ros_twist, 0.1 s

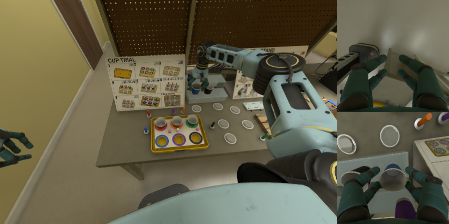R 597 -358 101, 0 0 -100, 34 94 0, 52, tips 19 -34 131, 19 34 131, -19 34 131, -19 -34 131. L 409 420 161, 0 0 -100, 98 17 0, 24, tips 19 20 131, 19 -20 131, -19 -20 131, -19 20 131. Base. Head -18 52. Camera 125 -23 566, 58 -19 -79, -31 -95 0

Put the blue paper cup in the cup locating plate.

right_twist: {linear: {x: 0.000, y: 0.000, z: 0.000}, angular: {x: 0.00, y: 0.00, z: 0.00}}
right_gripper: {position: 0.037}
right_thumb: {thumb_x: 0.000, thumb_y: 0.112, thumb_z: 0.000}
right_index: {index_x: 0.000, index_y: -0.113, index_z: 0.000}
right_middle: {middle_x: 0.000, middle_y: -0.113, middle_z: 0.000}
right_ring: {ring_x: 0.000, ring_y: 0.113, ring_z: 0.000}
left_twist: {linear: {x: 0.000, y: 0.000, z: 0.000}, angular: {x: 0.00, y: 0.00, z: 0.00}}
left_gripper: {position: 0.024}
left_thumb: {thumb_x: 0.000, thumb_y: 0.000, thumb_z: 0.000}
left_index: {index_x: 0.000, index_y: 0.000, index_z: 0.000}
left_middle: {middle_x: 0.000, middle_y: 0.000, middle_z: 0.000}
left_ring: {ring_x: 0.000, ring_y: 0.000, ring_z: 0.000}
cmd_vel: {linear: {x: 0.000, y: 0.000}, angular: {z: 0.00}}
head: {pan: 0.00, tilt: 0.00}
